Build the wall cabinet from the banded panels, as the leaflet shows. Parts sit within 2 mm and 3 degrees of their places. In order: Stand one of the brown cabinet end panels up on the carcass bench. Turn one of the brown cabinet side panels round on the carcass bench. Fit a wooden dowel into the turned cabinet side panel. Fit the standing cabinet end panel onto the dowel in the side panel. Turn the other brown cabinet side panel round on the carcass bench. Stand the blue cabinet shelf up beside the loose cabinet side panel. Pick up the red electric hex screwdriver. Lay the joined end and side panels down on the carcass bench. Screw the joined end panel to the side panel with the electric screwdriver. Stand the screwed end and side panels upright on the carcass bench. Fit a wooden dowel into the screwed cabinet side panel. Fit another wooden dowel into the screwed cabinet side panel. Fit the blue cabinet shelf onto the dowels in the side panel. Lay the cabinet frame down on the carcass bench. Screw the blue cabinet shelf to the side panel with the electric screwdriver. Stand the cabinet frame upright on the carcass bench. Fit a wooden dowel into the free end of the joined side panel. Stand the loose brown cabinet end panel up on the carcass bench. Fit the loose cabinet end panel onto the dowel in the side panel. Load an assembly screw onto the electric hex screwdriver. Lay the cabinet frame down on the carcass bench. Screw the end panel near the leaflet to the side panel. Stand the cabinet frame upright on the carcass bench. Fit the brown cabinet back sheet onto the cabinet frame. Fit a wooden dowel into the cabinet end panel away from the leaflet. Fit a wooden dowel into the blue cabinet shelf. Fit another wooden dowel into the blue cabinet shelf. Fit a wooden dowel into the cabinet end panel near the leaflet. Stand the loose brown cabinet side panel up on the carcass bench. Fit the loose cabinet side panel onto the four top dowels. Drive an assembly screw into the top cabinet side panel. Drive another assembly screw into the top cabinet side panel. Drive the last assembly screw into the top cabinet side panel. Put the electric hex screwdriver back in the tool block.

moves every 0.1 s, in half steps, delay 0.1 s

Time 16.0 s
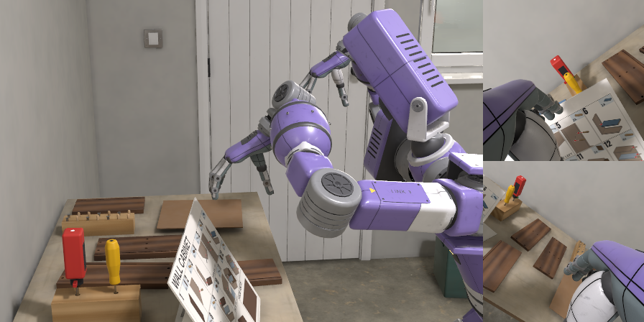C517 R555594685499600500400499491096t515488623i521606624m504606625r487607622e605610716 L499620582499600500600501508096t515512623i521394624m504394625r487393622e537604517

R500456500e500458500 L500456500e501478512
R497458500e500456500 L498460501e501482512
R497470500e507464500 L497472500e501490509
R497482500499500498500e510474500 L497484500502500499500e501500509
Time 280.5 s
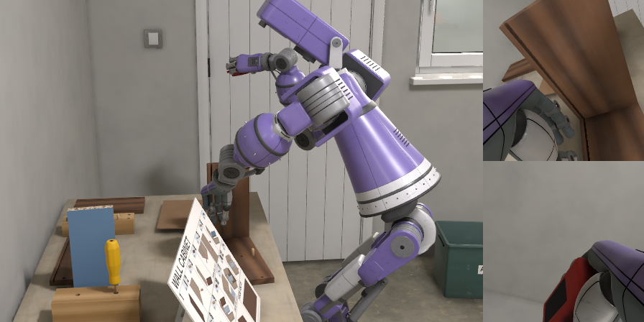C517 R496602854466534588406483470035t503522622i521569625m505575626r486565622e561655826 L481670665503600503553501415015t515468624i524439625m506438625r490460566e545579614

L404484530502496500500
L405490540500496502500
L408494548500498504500
L411498554500498504500
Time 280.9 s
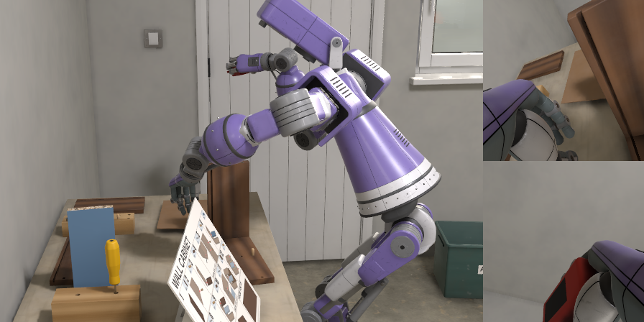C517 R496602854466534588406483470035t503522622i521569625m505575626r486565622e561655826 L460667672504600504555501417015t515468624i524439625m506438625r490460566e529586615

L413500559500498504500
L415500557500498504500
L415500561500498504500
L415502559500498504500
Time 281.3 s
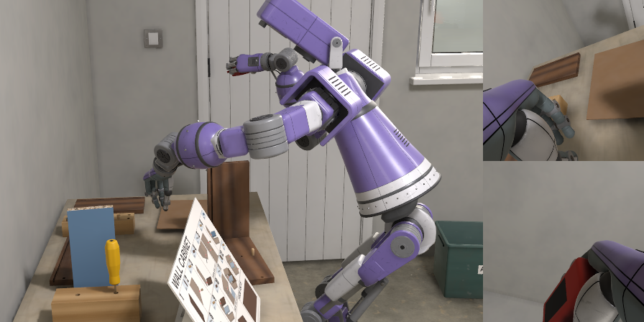C517 R496602854466534588406483470035t503522622i521569625m505575626r486565622e561655826 L441667685502600504556502417015t515468624i524439625m506438625r490460566e513601620

L413502559500498504500
L415500559498498504500
L417500559497500506500
L417504557499500506500
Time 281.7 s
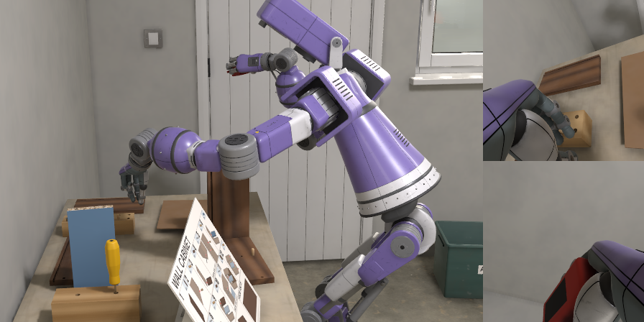C517 R496602854466534588406483470035t503522622i521569625m505575626r486565622e561655826 L422667698500600504557503418015t515468624i524439625m506438625r490460566e498617634

L428518550
L441532542498500504500
L465540522
L487538507
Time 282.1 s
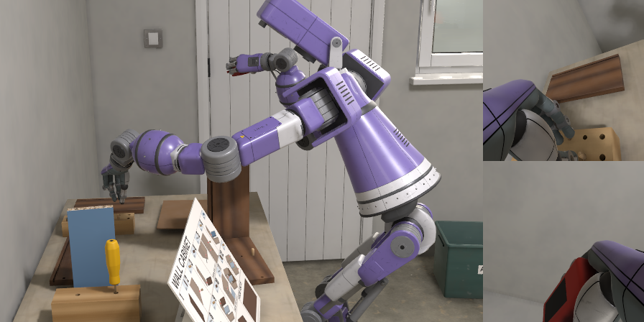C517 R496602854466534588406483470035t503522622i521569625m505575626r486565622e561655826 L407672709499600503557503418015t515468624i524439625m506438625r490460566e486624651

L498522498
hold
hold
L500500500
L500502500
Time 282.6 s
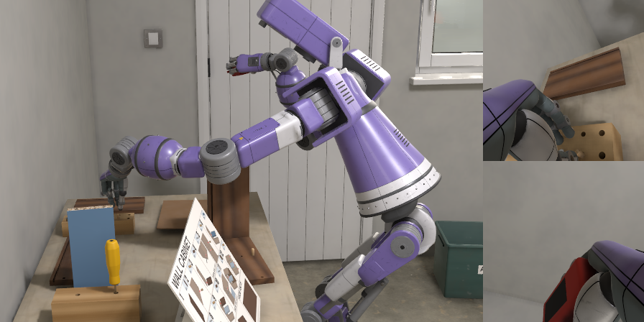C517 R496602854466534588406483470035t503522622i521569625m505575626r486565622e561655826 L407676709498600503557503418015t515468624i524439625m506438625r490460566e485626654

L500512500500498500500
L500524500e500502500
L500526500
L500522500
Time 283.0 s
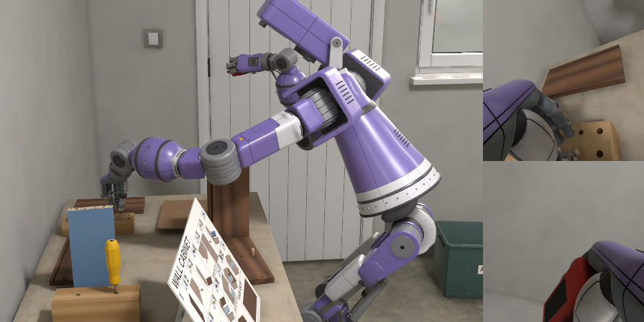C517 R496602854466534588406483470035t503522622i521569625m505575626r486565622e561655826 L407679709498600503558503419015t515468624i524439625m506438625r490460566e485627654

L502522500
L500518500
L500510500
hold
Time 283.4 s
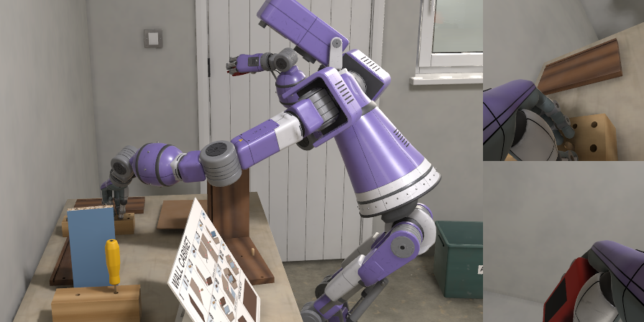C517 R496602854466534588406483470035t503522622i521569625m505575626r486565622e561655826 L406683709498600503558503419015t515468624i524439625m506438625r490460566e486628655

hold
L500500500t500499501i500503500m500502500
Lt500497501i500505500m500505500
Lt500496500i500505500
Lt500494500i500506500m500505500
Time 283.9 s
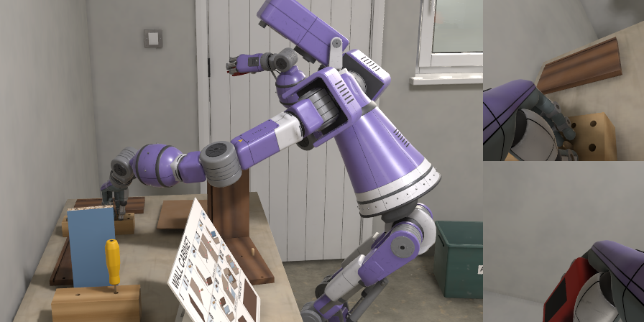C517 R496602854466534588406483470035t503522622i521569625m505575626r486565622e561655826 L407684709498600503558503419010t515467625i524442626m506441625r490460566e486629655

Lt500495500i500506500m500505500
Lt500495500i500505500m500505500
Lt499495500m500505500
Lt500497499i499502499m500501499
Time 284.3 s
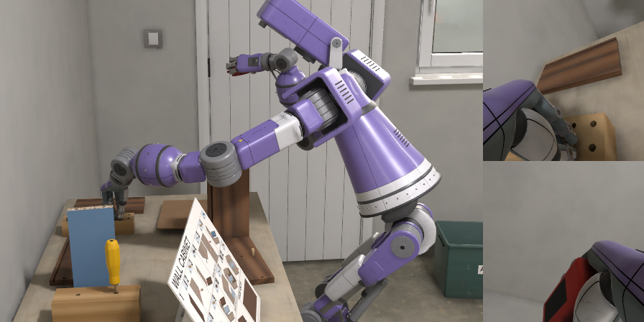C517 R496602854466534588406483470035t503522622i521569625m505575626r486565622e561655826 L407684709498600503558503419000t516462625i524448626m506446626r490460566e486629655

Lt500496498i499503499r500500498
Lt500494498i499504499m500503499r500500497
Li499505499m500504499r500500497
Lr500500497
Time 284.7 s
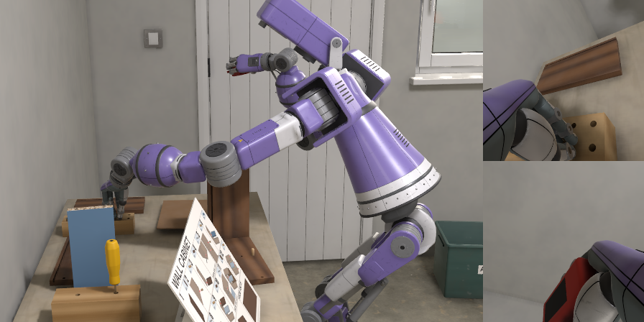C517 R496602854466534588406483470035t503522622i521569625m505575626r486565622e561655826 L407684709498600503558503419000t515460624i524449626m506447626r490460564e486629655

hold
hold
hold
L500494500
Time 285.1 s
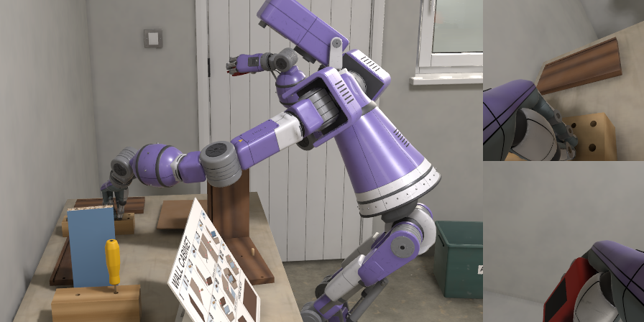C517 R496602854466534588406483470035t503522622i521569625m505575626r486565622e561655826 L407684709498600503558503419000t515460625i524451625m506447626r490460561e486629655

L500486500
L500482500
L500484500
L500484500
